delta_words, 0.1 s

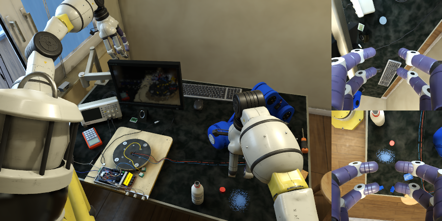R 216 930 659, 0 100 0, 21 0 98, 37, tips 29 -31 211, 29 31 211, -29 32 211, -29 -32 210. L -350 799 1438, 25 97 1, -2 -1 100, 57, tips 29 41 234, 29 -41 235, -29 -41 234, -29 41 234. Camera 1202, -7 67 74, 100 10 0

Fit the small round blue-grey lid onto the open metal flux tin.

R right 0 open 1t500501500i500500500m500500500r500500500 L right 2 up 31 tipaway 0 open 1i500500500m500500500r500500500
